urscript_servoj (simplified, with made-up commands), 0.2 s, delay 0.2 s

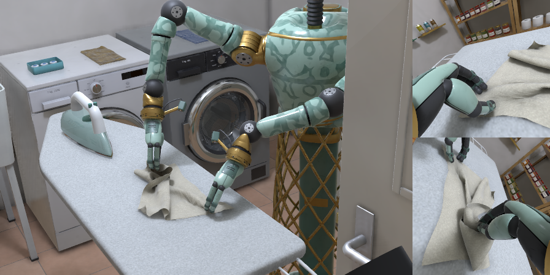R joints 152 47 -34 110 79 -18 -144, 344 -374 921, 0 0 -100, 98 21 0, 0, tips 13 53 98, 15 59 106, 2 54 104. L joints 71 -23 80 45 32 51 -76, 468 -184 893, 12 -38 -92, -99 -7 -10, 24, tips 14 -22 104, 18 -59 105, 4 -59 105. Torso joints 728. Camera 1613 223 1642, -85 -30 -42, -31 95 -6
right: servoj([2.6507, 0.8274, -0.5932, 1.9194, 1.3723, -0.3207, -2.5184])
right: rq_move(255)
right: set_thumb([0.013, 0.053, 0.098])
right: set_index([0.015, 0.059, 0.106])
right: set_middle([0.002, 0.054, 0.104])
left: servoj([1.2361, -0.3977, 1.3964, 0.7892, 0.5553, 0.8965, -1.3233])
left: rq_move(179)
left: set_thumb([0.014, -0.022, 0.104])
left: set_index([0.018, -0.059, 0.105])
left: set_middle([0.004, -0.059, 0.105])
set_torso([0.728])

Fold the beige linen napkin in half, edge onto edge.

right: servoj([2.5830, 0.8181, -0.5548, 1.8560, 1.3384, -0.3488, -2.4510])
right: set_thumb([0.016, 0.067, 0.089])
right: set_index([0.016, 0.036, 0.097])
right: set_middle([0.003, 0.049, 0.102])
left: servoj([1.2284, -0.4031, 1.3935, 0.7776, 0.5546, 0.8903, -1.3225])
left: rq_move(174)
left: set_thumb([0.013, -0.020, 0.104])
left: set_index([0.018, -0.058, 0.105])
left: set_middle([0.004, -0.058, 0.105])
